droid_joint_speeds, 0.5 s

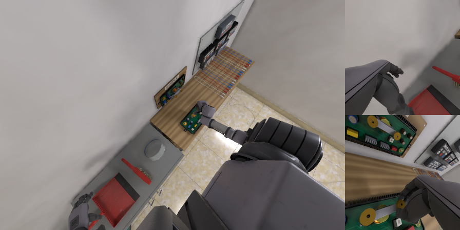R joints -23 23 83 -15 -39 68, 300 -492 901, 0 1 -100, 71 -70 -1, 17, tips 14 30 124, 22 63 125, 5 62 125, -12 43 56, -28 40 51. L joints -35 46 131 16 -51 25, 344 373 1115, 6 7 -100, -98 17 -4, 96, tips 15 12 123, 26 -105 124, 5 -106 125, -16 -106 122, -40 -102 103. Torso joints 718. Base. Camera 197 -42 1805, 24 -27 -93, -75 -66 0

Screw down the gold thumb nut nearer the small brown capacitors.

[0.61, -0.24, -0.40, -0.06, -1.41, 1.54, 0.98, 0.000, 0.000, 0.000, 0.000, 0.000, 0.000, 0.000, 0.000, 0.000, 0.000, 0.000, 0.000, 0.000, 0.000, 0.000, 0.00, -0.01, 0.00, 0.00, 0.00, -0.01, 0.00, 0.000, 0.000, 0.000, 0.000, 0.000, 0.000, 0.000, 0.000, 0.000, 0.000, 0.000, 0.000, 0.000, 0.000, 0.000, 0.000, 0.000, 0.000, 0.000]
